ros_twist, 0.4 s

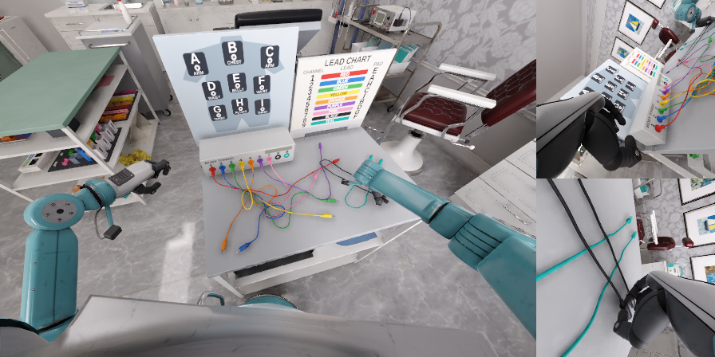R 511 -407 7, -36 -39 -85, 73 -68 0, 1, tips 18 35 106, 19 59 107, 6 44 66. L 429 338 182, 55 -6 -83, -71 50 -50, 13, tips 18 -27 107, 17 -67 108, 7 -43 74. Base. Head 4 52. Camera 129 6 598, 61 5 -79, 8 -100 0

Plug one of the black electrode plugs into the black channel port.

right_twist: {linear: {x: 0.048, y: -0.021, z: 0.211}, angular: {x: 0.70, y: -0.22, z: 0.34}}
right_gripper: {position: 0.000}
right_thumb: {thumb_x: 0.001, thumb_y: 0.000, thumb_z: -0.001}
right_index: {index_x: 0.002, index_y: -0.001, index_z: -0.001}
right_middle: {middle_x: 0.000, middle_y: 0.003, middle_z: -0.005}
left_twist: {linear: {x: 0.000, y: 0.000, z: 0.000}, angular: {x: 0.00, y: 0.00, z: 0.00}}
left_gripper: {position: 0.012}
left_thumb: {thumb_x: 0.000, thumb_y: 0.000, thumb_z: 0.000}
left_index: {index_x: 0.000, index_y: 0.000, index_z: 0.000}
left_middle: {middle_x: 0.000, middle_y: 0.000, middle_z: 0.000}
cmd_vel: {linear: {x: 0.000, y: 0.000}, angular: {z: 0.000}}
head: {pan: 0.00, tilt: 0.00}
